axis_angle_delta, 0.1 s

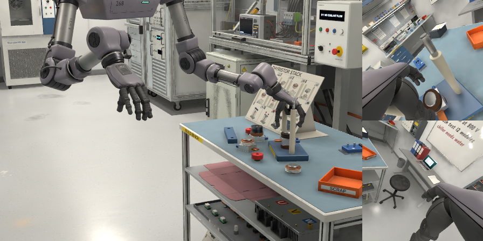R 502 -367 313, 0 0 -100, 100 0 0, 96, tips 15 -12 123, 26 105 124, 5 106 125, -16 106 122, -40 102 103. L 503 414 123, 0 0 -100, -70 -72 0, 69, tips 15 -5 124, 24 -89 125, 5 -89 125, -11 -40 66, -27 -38 60. Base. Camera 1616 -1283 657, -69 68 -25, 71 71 -1

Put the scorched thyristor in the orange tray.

right position: 0.0 0.0 0.0
left position: 0.0 -0.1 -0.3; gripper: 6.9; thumb: 0.0 0.0 0.0; index: 0.0 0.0 0.0; middle: 0.0 0.0 0.0; ring: 0.0 0.1 -0.1; little: 0.0 0.0 0.0
base: 0.0 0.0 0.0
